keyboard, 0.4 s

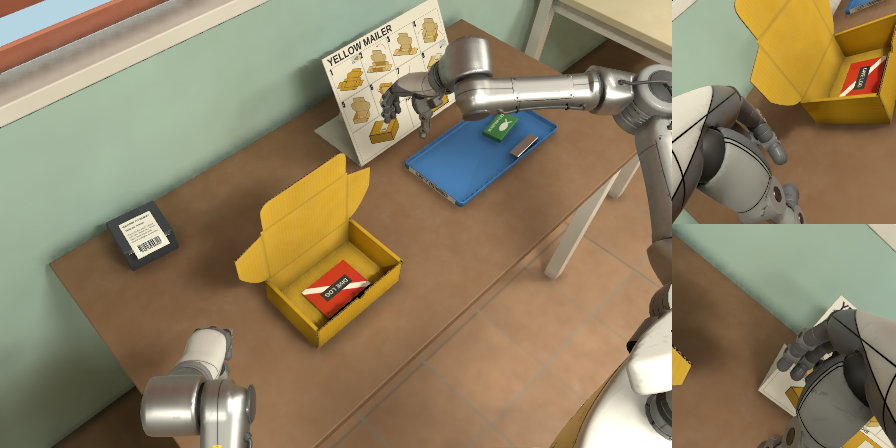R 148 838 914, 1 100 -1, -73 1 68, 69, tips 12 9 134, 25 94 136, 6 93 135, -11 94 131. L -192 929 404, 1 99 14, -4 14 -99, 10, tips 17 -32 122, 18 -70 124, 7 -47 80, -11 -43 71. Base. Camera 1901, 0 79 61, 100 0 0

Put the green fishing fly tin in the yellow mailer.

R> a37 w89 q1 x1 L> x1
